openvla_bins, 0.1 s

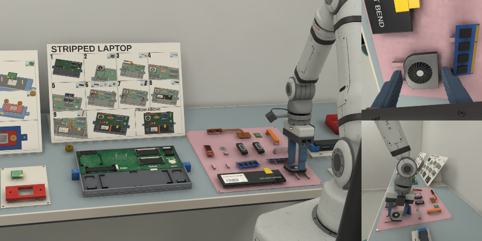R 343 124 1786, 0 97 26, -26 -25 93, 55. Base. Camera 923, 8 -89 -46

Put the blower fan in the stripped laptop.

128 129 128 128 128 128 128 128 128 128
